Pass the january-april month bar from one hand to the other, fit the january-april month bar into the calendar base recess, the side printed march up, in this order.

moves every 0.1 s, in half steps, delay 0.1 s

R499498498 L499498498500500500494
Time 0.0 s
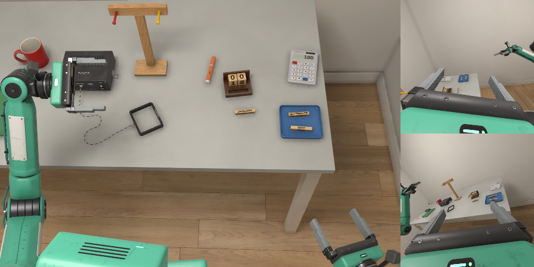C559 R569755340467507594591530529110e547798219 L430715417600507501498535406110e362784360

L507508500
L521524508499498503493
L540544516496494505500
L556562522492492507494
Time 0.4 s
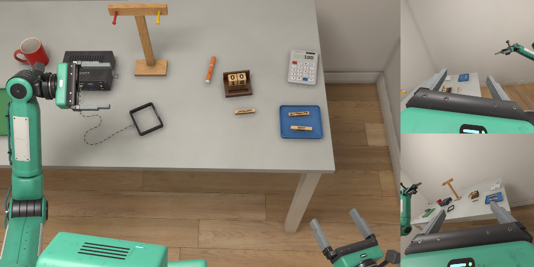C559 R569755340467507594591530529110e548798219 L435720419600509502499533406097e364786359

L565574526492492510500
L566576528492490510494
L566576528492490510500
L563576527490488511493
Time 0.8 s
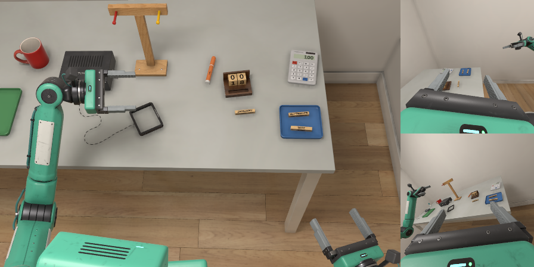C559 R569755340467507594591530529110e548798219 L449737426598516508503527404085e369791357

L564578529489488513500
L564578529489488513494
L563574527489486513500
L563576527489486513493
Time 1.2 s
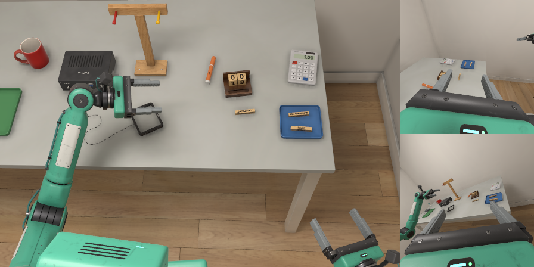C559 R569755340467507594591531529110e548798219 L464754432595526515510520402072e376794356

L562576528489486513500
L562576528488486512494
L562576528489484513500
R498498497 L563576527488484514494
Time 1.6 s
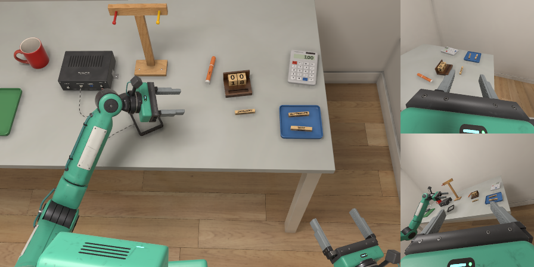C559 R569755340467507594591531529110e548798219 L477770439590537522518513403059e384795357

L563576527488486514500
L563576527488486514493
L563574530488484514500
L563572530488484514494
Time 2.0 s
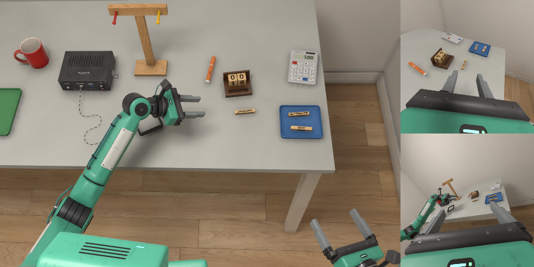C559 R569756340467507594591531529110e547798219 L492787445583548527527506404046e395793358

L564572529489486513500
L564572529489486513500
L558562526490488511500
L547548520492490507500
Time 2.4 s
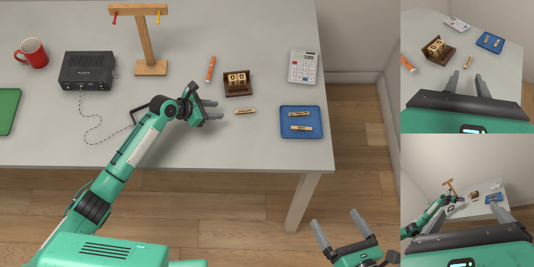C559 R569756340467507594591531529110e547798219 L504801451577557529535502406040e406789360

L533532515496494505500
L521518511
L510508505
hold
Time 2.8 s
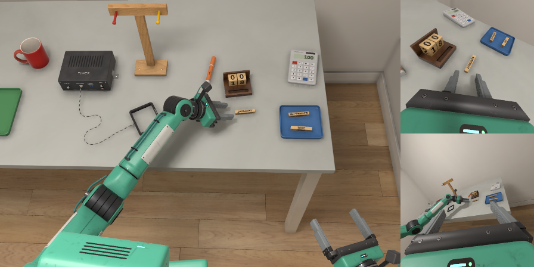C559 R569756340467507594591531529110e547798219 L512808454574560530538500407040e417783361

L499498498
hold
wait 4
L496496498
hold
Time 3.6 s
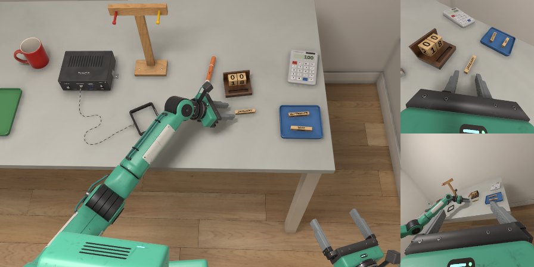C559 R569756340467507594591531529110e547798219 L512808454574560530538500407040e417783361

L498496497
hold
hold
Le496496505
Le482488513
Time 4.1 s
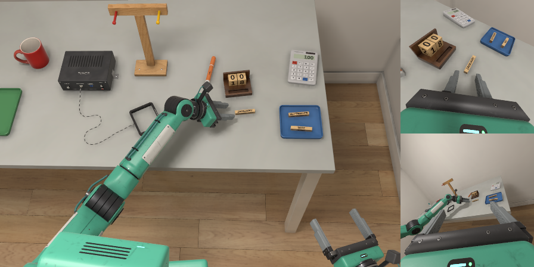C559 R569756340467507594591531529110e547798219 L512808454574560530538500408040e417784361

Le472480519
Le471474522
Le471470522
Le474468523
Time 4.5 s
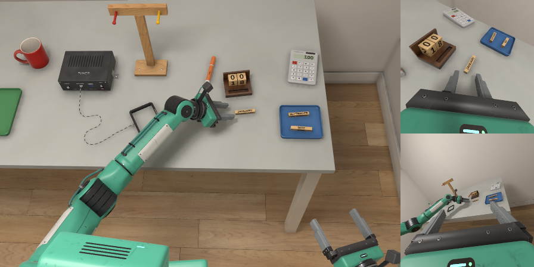C559 R569755340467507594591531529110e547798219 L512808454574560531538500408040e410779366

L496498498e477468521
Le479466520
L505502501e501470513
L522510510e539478502
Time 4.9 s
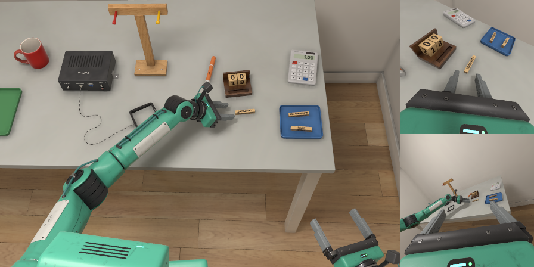C559 R569755340467507594591531529110e547798219 L512808454574560531538500408040e406772370

L533518513
L536520513502498499500
L527516509
L516510504
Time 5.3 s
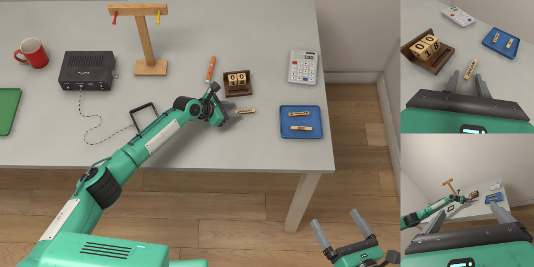C559 R569756340467507594591531529110e547798219 L519813457574560531538500408040e416770369

L505504501
L502500499
L499498498
hold
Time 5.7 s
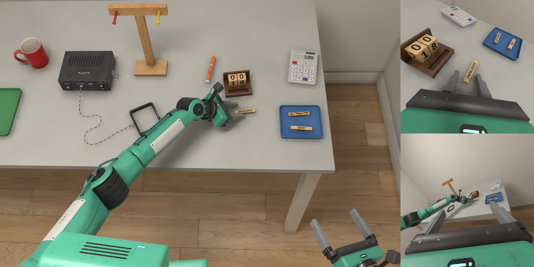C559 R569755340467507594591531529110e547798219 L521814457574560531539500408040e422768368

L499498498500500500487
hold
hold
hold
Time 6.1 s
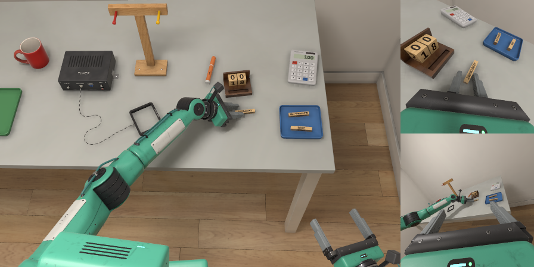C559 R569756340467507594591531529110e547798219 L521814458574560531539500408027e423768368

hold
hold
L498496497500500500491
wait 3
L499498498500500500495
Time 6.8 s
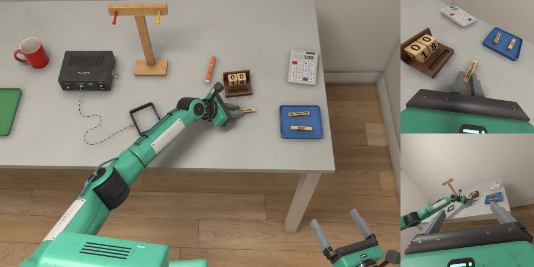C559 R569756340467507594591531529110e547798219 L521814457574560531539500408018e423768368

hold
L498496497500500500493
L496496498500500500494
L496498498500500500494
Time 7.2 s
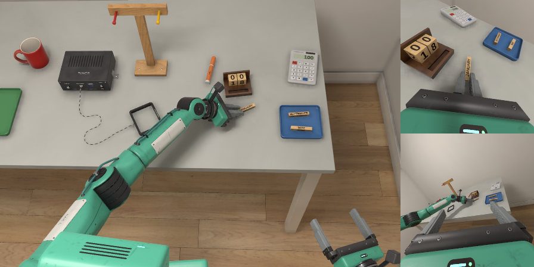C559 R569756340467507594591531529110e547798219 L521814458574560531539500408011e423768368

L498498497500500500494
L500496496500500500495
hold
hold
hold
